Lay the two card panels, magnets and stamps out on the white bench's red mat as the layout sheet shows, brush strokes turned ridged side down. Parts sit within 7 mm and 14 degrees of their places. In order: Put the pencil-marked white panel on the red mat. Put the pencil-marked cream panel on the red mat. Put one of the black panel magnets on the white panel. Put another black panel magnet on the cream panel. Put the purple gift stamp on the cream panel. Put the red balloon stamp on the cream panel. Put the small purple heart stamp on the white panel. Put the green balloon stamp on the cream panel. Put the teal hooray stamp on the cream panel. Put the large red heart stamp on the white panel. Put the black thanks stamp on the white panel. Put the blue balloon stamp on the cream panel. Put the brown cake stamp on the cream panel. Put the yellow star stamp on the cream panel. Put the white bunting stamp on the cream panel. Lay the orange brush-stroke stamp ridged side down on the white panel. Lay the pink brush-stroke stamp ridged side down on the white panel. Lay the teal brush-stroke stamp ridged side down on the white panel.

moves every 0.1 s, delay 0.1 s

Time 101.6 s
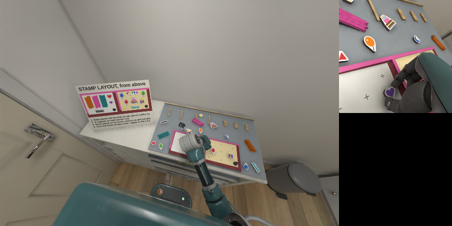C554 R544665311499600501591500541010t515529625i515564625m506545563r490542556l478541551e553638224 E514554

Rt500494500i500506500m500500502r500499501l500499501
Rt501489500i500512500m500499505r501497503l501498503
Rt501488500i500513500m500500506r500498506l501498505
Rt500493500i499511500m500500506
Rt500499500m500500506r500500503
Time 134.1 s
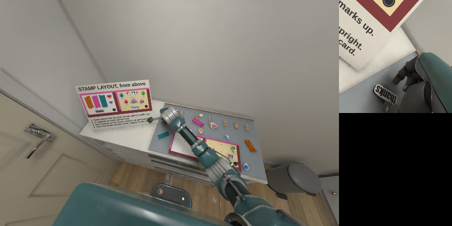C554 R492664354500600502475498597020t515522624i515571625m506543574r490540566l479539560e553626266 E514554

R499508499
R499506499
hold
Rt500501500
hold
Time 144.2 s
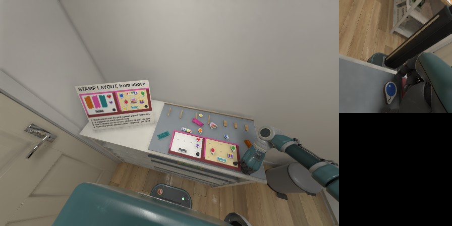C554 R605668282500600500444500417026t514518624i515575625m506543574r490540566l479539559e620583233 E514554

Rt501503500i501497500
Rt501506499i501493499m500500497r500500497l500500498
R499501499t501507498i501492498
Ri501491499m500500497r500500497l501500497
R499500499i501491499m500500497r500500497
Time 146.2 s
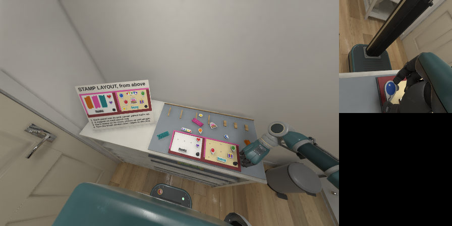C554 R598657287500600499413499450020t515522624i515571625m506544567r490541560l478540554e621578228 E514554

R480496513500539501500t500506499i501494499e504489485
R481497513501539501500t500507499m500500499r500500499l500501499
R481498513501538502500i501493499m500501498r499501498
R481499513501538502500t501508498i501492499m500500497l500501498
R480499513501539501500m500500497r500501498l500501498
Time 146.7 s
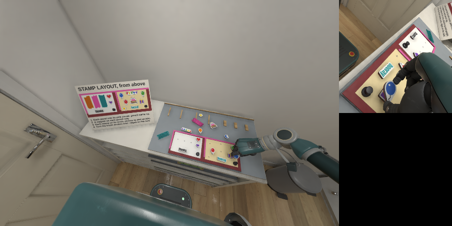C554 R588655295497600501403497524019t515523624i515571625m506544565r490542558l478541553e623573220 E514554

R481499513501539501500t501509499i501492499m500501498r500501498
R482500512501537501500
R483500511501535500500
R484500510501530500500
R485499509502525500500
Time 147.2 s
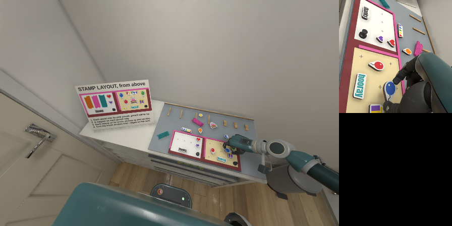C554 R580655301497600503431496572020t515523625i515571625m506545563r490543556l478542552e623569215 E514554

R486499507502523501500
R486500506501522501500t501506499i501494499
R486500507500523501500t501504499i501496499m500499501r500499501l501499501e495519496
R486500509501524500500m500499502r500499502e492529493
R486501508501527499500m500499503r500499502l501499502e489535493
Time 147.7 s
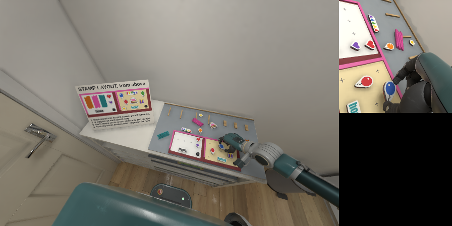C554 R574655305497600506466494594020t515523625i515571625m506544564r490542558l478541552e622576213 E514554

R484501511501532499500t500506498i500495499e484544498
R482503513501536500500t500507498i500494499m500500501
R482505513502537500500t501508499i501493499m500500499l500500499
R483507512502535499500t501508499i501492499m500501498r500501499
R486511509501529499500i501491499m500501498r500501498l500501498
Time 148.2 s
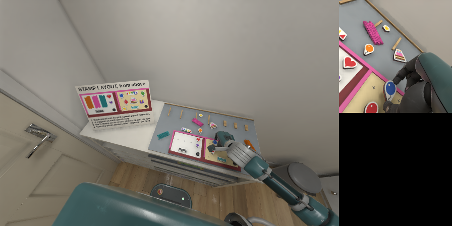C554 R566657312501600509526491596019t515523624i515571625m506544565r490542559l478541553e608604216 E514554

R489515507500520499500t501509498m500501498r500501498
R494517503499510499500t501508499i500493499
R497515500t501507499i500494499
R499511499500500499500t501504499i500496499m500499502r500499501l500499501
R499507499m500499503r500499502l501499502
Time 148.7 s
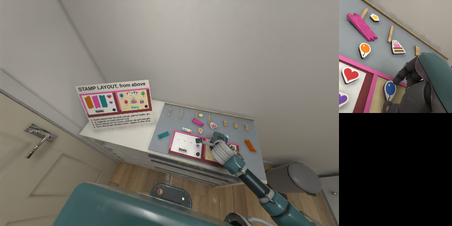C554 R564665314503600508544491590020t515523624i515571626m506545564r490543557l478541552e600615218 E514554

Rm500499503r500499503
Rl501500502
hold
hold
Rt501503500i501497500m500500501
Rt500501500i500499500m500500501
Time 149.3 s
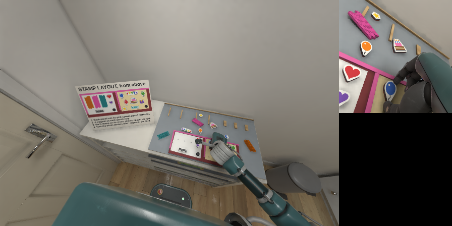C554 R564665314503600508543491590020t515523624i515571625m506544567r490542560l479541554e599615218 E514554

Rt500499500i500501500m500500499
Rt500498500i500501500m500500499
Ri500501500
Rt500498500
R498499499t500498500
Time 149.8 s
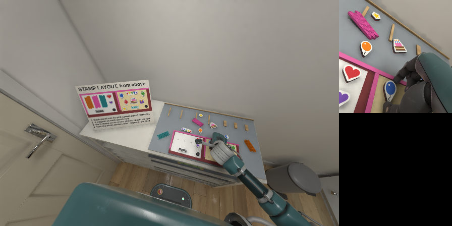C554 R564665314503600508543491590022t515522624i515573626m506544566r490542560l479541554e599615218 E514554

R498497499
R499493500m500500501
R499488500m500500504r500500502l500500502
R500486502500501500500m500500506r500498503
R503486510499503500500m500500505r500498503e503498512
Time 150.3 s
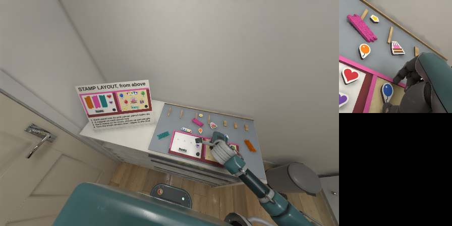C554 R564661314503600508544491589023t515520624i515574626m506544570r490541562l479541556e600614219 E514554

R507486523499505501500r500499503l500500502e499502522
R512490537498508501500m500500502e492507533
R516495547497511501500r500500502e486510541
R517500551497512502500r500500502l500499501e483508545
R516505548498512502500m500500501e482506542
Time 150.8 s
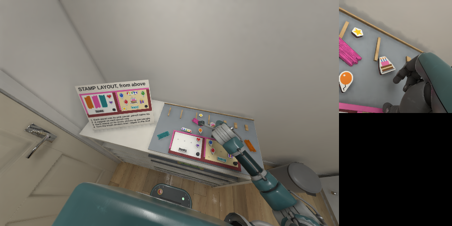C554 R571657333502600503557496582023t515520624i515574626m506543573r490540565l478540558e595618236 E514554

R513510538498510501500
R509513526499507501500l500499501
R504509513
Rl501500501
hold
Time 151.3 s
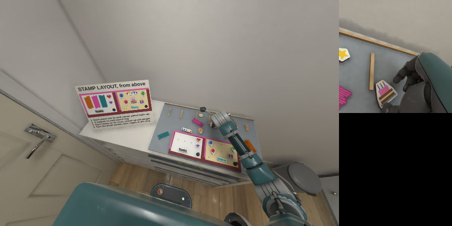C554 R575662346500600501565499576023t515520624i515574626m506543574r490540566l478539559e590619247 E514554

hold
R499506499t500497501i500503500
R499511499t500491501i500508500
R499512499t500489500i500510500
R499510500i500508500
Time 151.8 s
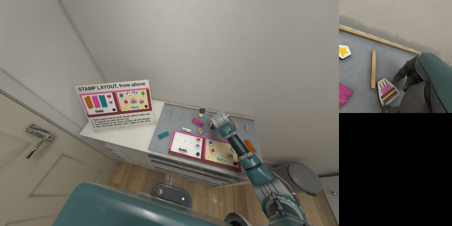C554 R575665345500600501565499576034t515513625i515581626m506543574r490540566l479539560e589620246 E514554

R499508500
R499505499
R499502499
hold
hold
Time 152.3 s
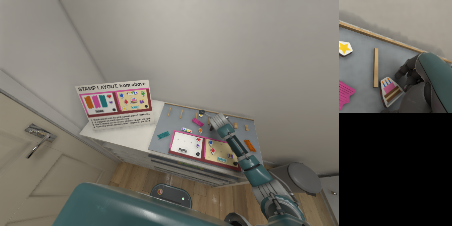C554 R576667346500600502565498576040t514509624i515585626m506543574r490540566l479539560e589620246 E514554

Rt500507500i500495500
Rt500513500i500490500
Ri501489500
Rt501501500i501499500
Rt501505499i501495499m500500499r500500499l500500499
R499501499t501508499i501492499m500500497r500500497l500500497
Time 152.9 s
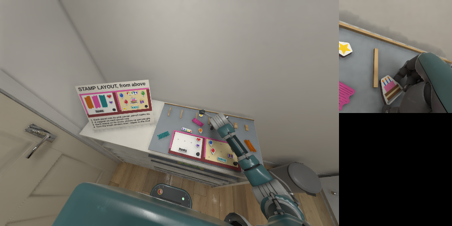C554 R576667346500600502565499576028t515517624i515577625m506543574r490540566l479539559e588620246 E514554

hold
R498500499t501508499i501491499m500500497r500500497l501500497
R498499499t501509499m500500497r500500497
R498497499m500500497r500500497l501500498
R498490499m500500497r500500497l500500498
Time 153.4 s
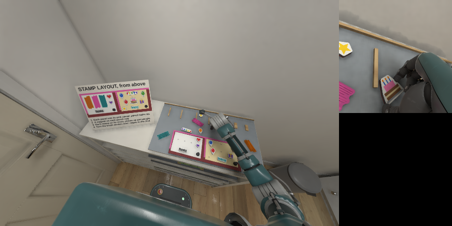C554 R575667346500600501565499576026t515519624i515576625m506543569r490540561l479540555e588620246 E514554

R499482499
R499482499t500508499m500500497r500500497l500500498
hold
Rm500500497r500501498l500501498
hold
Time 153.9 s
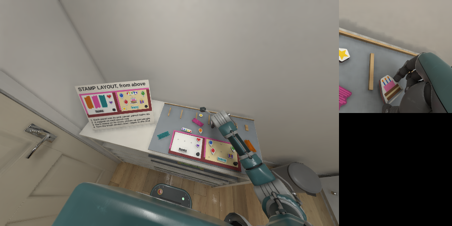C554 R575662346500600501565499576026t515519624i515576625m506544564r491540557l479540552e589619247 E514554

hold
R499491489500504500500m500501499r499501499l500501499
R499484476500509500500
R500484461500515500500e506502480
R499490450499519500500t501508499m500501499r500502499e505504474
R500495444499521500500e501506469
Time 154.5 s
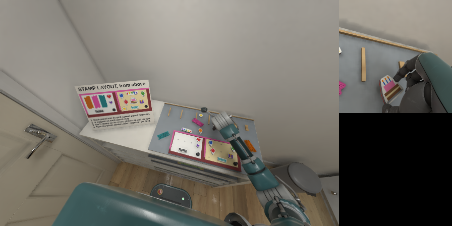C554 R576657334500600502576499565027t515519624i515576625m506545563r490541557l478541551e591620238 E514554

R499499442499522500500e498507466
R499503443499522499500e496507466
R499506446499521499500e495506466
R499512456499517500500e495504470
R499516468500513500500
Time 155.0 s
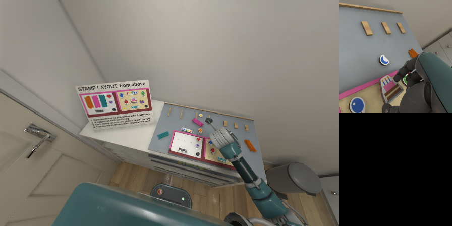C554 R576658306500600502595500532027t515519624i515576625m506545562r490543556l478541551e589623222 E514554

R500517483
R499515494499503500500
R499511499
R498507500
R499503499
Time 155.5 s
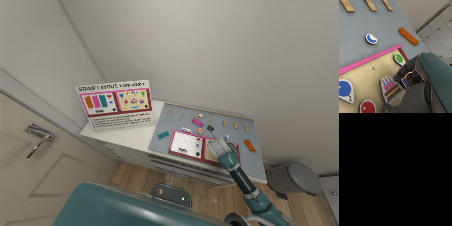C554 R576665300500600501597500523027t515519624i515576625m506545562r490543556l478541551e587625218 E514554

hold
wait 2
Rt500504500i500496500
Rt500501500i500500501
Rt500499500i500501500
Rt500499500i500502500
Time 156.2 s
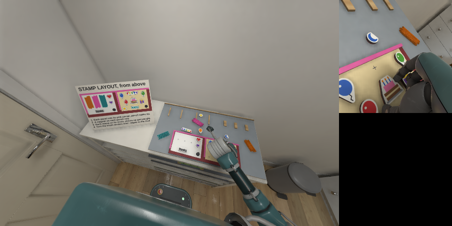C554 R576666300500600501597500523030t515517624i515577626m506545562r490543556l478541551e587625218 E514554

R499501499t500498500i500503500
Rt500497500i500504500
Rt500495500i500506500m500499504r500500503l500500502
Ri499507500m500498507r500499504l500499503
Ri499506500m500499508r500498507l501498506
Ri499505500m500500507
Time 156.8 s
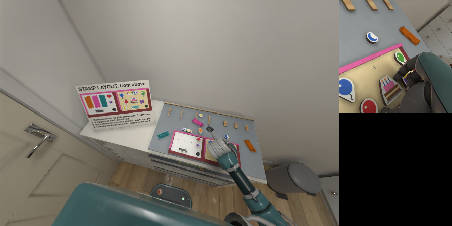C554 R576666300500600501597500523036t514512625i515583626m506543569r490541560l478540554e587625218 E514554

R499499500m500500505r500500503l500500503
R499496500r500500502l500500502
R499491500i500500499r500500502l500500502
R499487499i500501500r500499503
R497483505500497500500t501511499i501490500m500500499r500499500
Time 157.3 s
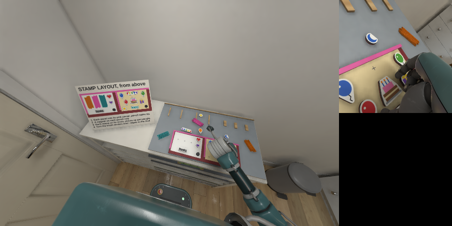C554 R576663300500600501597500523038t515511625i515585625m506543574r490541565l479539559e587625218 E514554

R495480515500492499500t500501500i500497500m500500501r500500501
R491481529500485499500t501506500i501491500m500500499r500500499e509495523
R488486541500478500500t500495500i500502500m500500501r500500501e509493529
R486491550500473500500e508493532
R484494554500471500500e505492533
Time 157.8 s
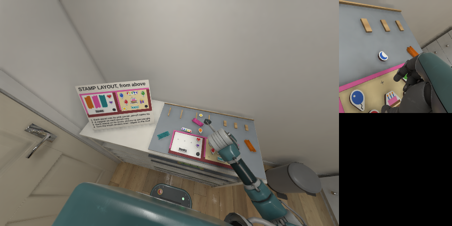C554 R572655314500600501588499547031t515515624i515579625m506543574r490540566l479540559e591622231 E514554

R484495556501470500500e504491534
R484497556501470501500e503490533
R483500556501470501500e501490534
R483502556501470500500
R484505555501471500500
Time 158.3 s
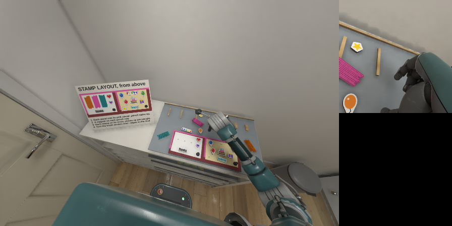C554 R565654343501600500552499585035t515512624i515581625m506543574r490540566l479540559e591617249 E514554

R484507554501471501500
R486512546501475501500
R489518535501481500500
R493517521501488500500
R496509509
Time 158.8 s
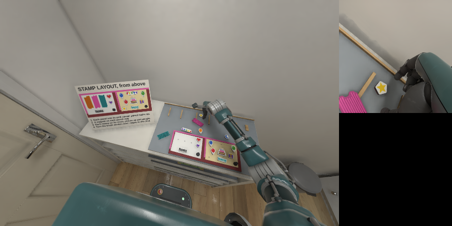C554 R559660366501600500511500599035t515512624i515581625m506543574r490540566l479540559e586613264 E514554

hold
hold
R499500499501500500500
hold
R499503499t500506500i500495500
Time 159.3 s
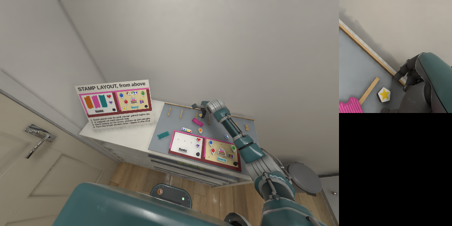C554 R558661368501600501509499600035t515512624i515581625m506543574r490540566l479540559e586613264 E514554

R499508499
R498512499i500495500
R498511499500499500500
R498509500t500506499i500494499m500500498r500500498l500500499
R499507500500500500500t500499500i500499500m499500500r499500500l500499501
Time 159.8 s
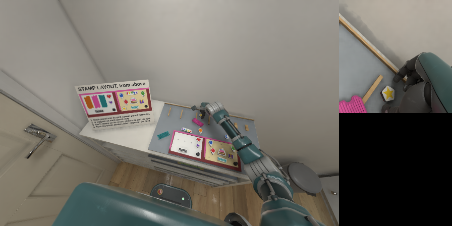C554 R558666368501600501508499600027t515518624i515576625m506543574r490540566l479540559e585614263 E514554

R499504499t500503500i500495500m500500499r500500499l501500500
Rt500499501i500501501m500500501r500500501l500500501
Ri500502500
hold
Ri500502500
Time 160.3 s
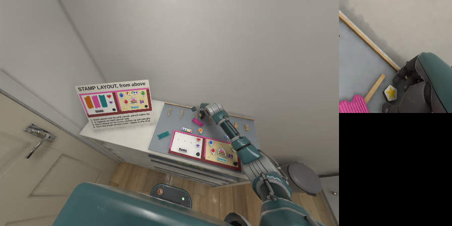C554 R558667368501600501508499600024t515520624i515574625m506543574r490540566l478539560e584614264 E514554

Rt500505500i500494500
Rt500511500i500489500
Rt500512500i500488500
Rt500505499i500497499
Rt501509498i501493498m500500497r500500498l501500498
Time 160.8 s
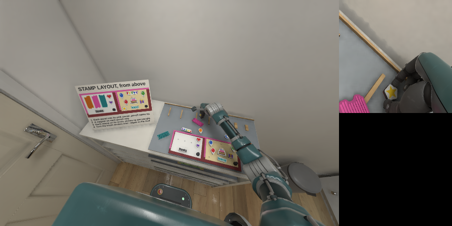C554 R558667368501600501508499600013t515526625i515566626m506543574r490540566l478539560e585614264 E514554

Rt500510497i501492498r500500497
Rm500500497r500500497l501500497
Rm500500497r500500497
Rt501509498m500500497r500500497l501500498
Rm500500497r500500497l501500498
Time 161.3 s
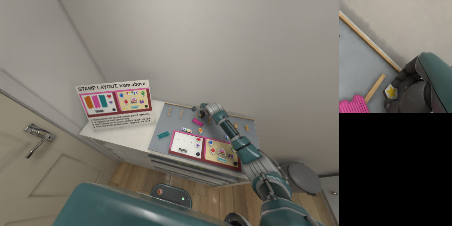C554 R558667368501600501508499600012t515527624i515564625m506544569r490540562l479539556e584614264 E514554

R499500499m500500497r500500497l500500498
hold
R499499499m500500497r500501497l500500498
R499496499
R499490499m500500497l500501498
R499482500
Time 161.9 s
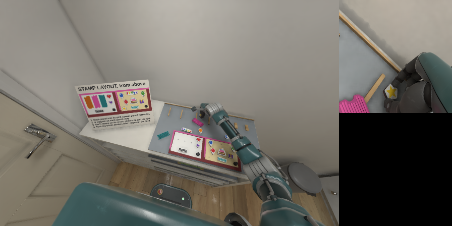C554 R558666368501600501508499600011t515528624i515565625m506544565r491540558l479540553e585614263 E514554

R499483500m500501498r499501499
R499490499
Rr500501499l500501499
hold
hold
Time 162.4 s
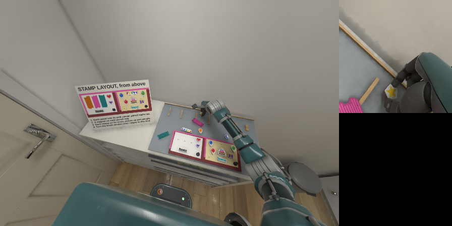C554 R558661368501600501508499600012t515528624i515565625m506545563r490542556l478541551e586613264 E514554

R499490488500498500500r499502499e511495493
R499481475500495500500
R499480459500493500500
R499487448500491500500
R499492441500489500500
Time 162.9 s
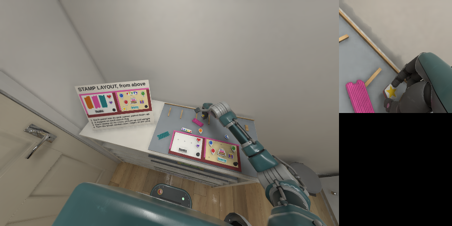C554 R558655353501600502499498600012t515528624i515565625m506545562r490543556l478541551e596611252 E514554

R498495439499489500500
R498497438499489500500
R498499438499488500500
R499501438499488500500
R498504438499489501500e526467455
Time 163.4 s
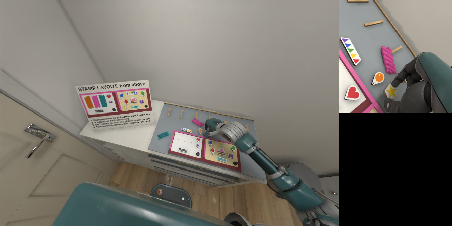C554 R558654321501600502479499598012t515528624i515565625m506545562r490543556l478541551e610603227 E514554

R498507439500489501500
R498510443500490500500
R498515454499491500500
R499520468499494500500
R499520483
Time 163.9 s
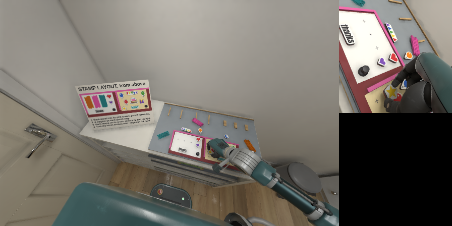C554 R557660296500600502464499593012t515528624i515565625m506545562r490543556l478541551e617589211 E514554

R499516494499499500500
R499511499
R499507500
hold
hold
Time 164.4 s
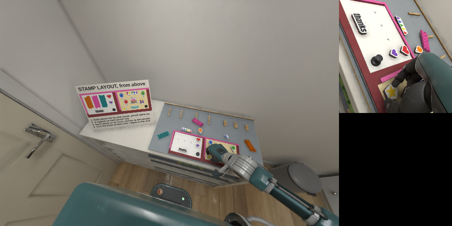C554 R557666294500600501463499593012t515528624i515565625m506545562r490543556l478541551e616591210 E514554

hold
Rt500504499i501496499
Rt500499500i500499500
Ri500501500
Rt500499500i500502500
R499501500t500499500i500503500
Rt500498500i500504500
R499500500501500500500t500491500i500511500m500499504r500498504l500500502
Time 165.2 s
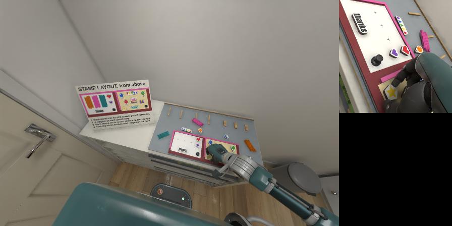C554 R557666294500600501463499593015t515525624i515566625m506545562r490543556l478541551e616591210 E514554

Rt500490500i500515500m500499506r500499504l500499503
R499500499500500500500t500493500i500514500m500501507r500498507l501498506
Ri500509500m500500506r500500504
Ri500504500m500500505r500500503l500500503
Rm500499504r500500502l500500502
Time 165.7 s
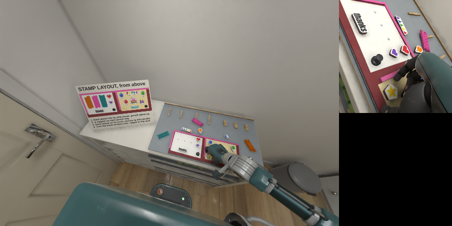C554 R557666294500600501463499593031t515516624i515579625m506544571r490541563l478539557e616590210 E514554

R498499501r500500502
R498496501i499502501
R498491500t500504500i500498501r500499502l501500501
R499487499t501509499i501492500m500500498r500499500l501500499
R495484505500496500500t501513498i502486498m500500497r500500497l501500497
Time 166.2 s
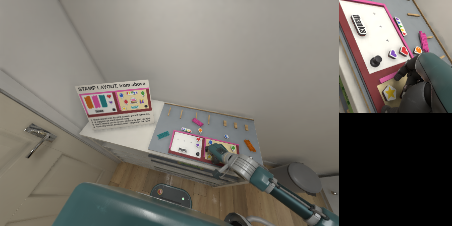C554 R557664294500600501463499593028t515518624i515579626m506543574r490541565l479539559e617589210 E514554

R489483515500489500500t500497500i500501500m500500501r500500501l500500501
R480484529500481500500l500500502
R472489542500472499500r500500502l500500502
R465493552500466499500
R462497556500463500500
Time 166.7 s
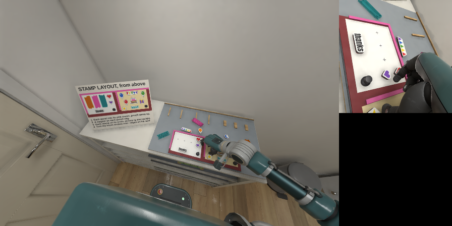C554 R547656311501600501430500572029t515517624i515577626m506543574r490541566l479539559e614596230 E514554

R462501556500462500500
R463504554500463500500
R466509546501468501500
R474515534501475501500
R484515520501484500500
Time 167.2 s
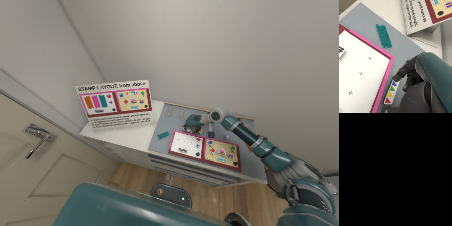C554 R531659335500600501403500523029t515517624i515578626m506543575r490541566l479539559e596603264 E514554

R493507508
hold
hold
R499500499500500500500
hold
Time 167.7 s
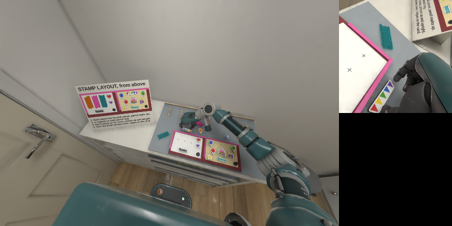C554 R528662339501600501401500514029t515517624i515578626m506543575r490541566l479539559e593604267 E514554

hold
R499502500t500495500i500505500
R499504500t500489500i500510500
R499508499t500484500i500515500
R499509499t500486500i500513500
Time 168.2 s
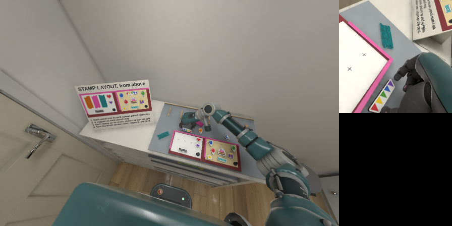C554 R528663339500600501401500514040t515509624i515585626m506543575r490541566l479539559e592605267 E514554

R499510499
R499509499
R499508499
R499506499
hold
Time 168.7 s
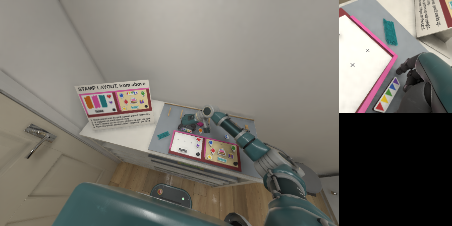C554 R528668339500600501401500514057t515498624i515595626m506543575r490541566l479539559e591606267 E514554

R499503499
Rt500501500
hold
Rt500503500i500499499
Rt500509500i500493499
Rt500513500i500488500
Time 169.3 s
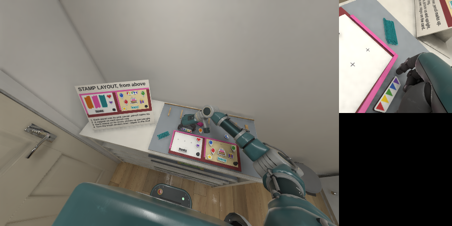C554 R528668339501600501401500514056t515498624i515595625m506543575r490541566l479539559e591606268 E514554

Rt500505501i500496501
Rt500510501i500491501m500500498r500500499l500500499
R499502499t500512500i500489500m500500497r500500497l501500497
Rm500500497
R499502499i501492500m500500497r500500497l501501497
